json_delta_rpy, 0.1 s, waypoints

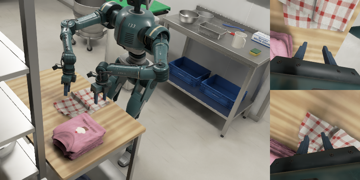R 539 13 894, 13 7 -99, -74 -65 -14, 39. L 445 205 919, -1 0 -100, -100 0 1, 50. Base. Camera 1255 1126 1892, -62 -52 -58, -71 69 14

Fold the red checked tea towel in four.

{"right": {"position": {"x": 26.0, "y": 21.1, "z": -12.0}, "rotation": {"roll": -7.5, "pitch": -7.7, "yaw": 19.6}}, "left": {"position": {"x": -7.0, "y": 23.0, "z": 4.6}, "rotation": {"roll": 0.1, "pitch": -1.9, "yaw": -0.1}}, "base": {"forward": 0.1, "left": 0.1, "turn_left": 0.0}}
